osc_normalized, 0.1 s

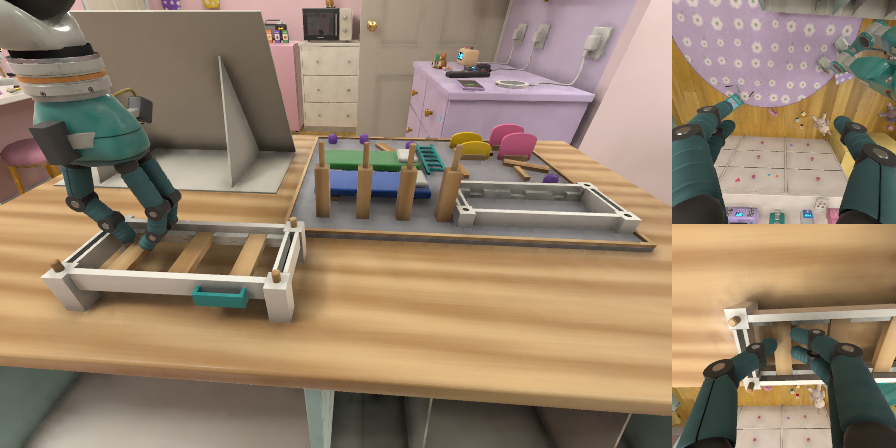R 520 -99 857, 1 0 -100, -76 -65 -1, 14, tips 0 -16 145, 12 15 147, -12 15 147. L 300 389 1097, 0 0 -100, -76 -65 0, 112, tips 0 66 145, 12 -64 147, -12 -64 147. Base. Head -46 35. Camera 170 -63 1057, 57 -59 -57, -72 -70 0

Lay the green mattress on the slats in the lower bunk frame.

[-0.023, -0.038, 0.107, 0.000, 0.001, -0.041, 0.21, 0.000, -0.052, 0.000, 0.000, 0.052, 0.000, 0.000, 0.052, 0.000, 0.000, 0.000, 0.000, 0.000, 0.000, 0.000, -0.79, 0.000, 0.000, 0.000, 0.000, 0.000, 0.000, 0.000, 0.000, 0.000, 0.000, 0.000, 0.000, 0.000, 0.000]
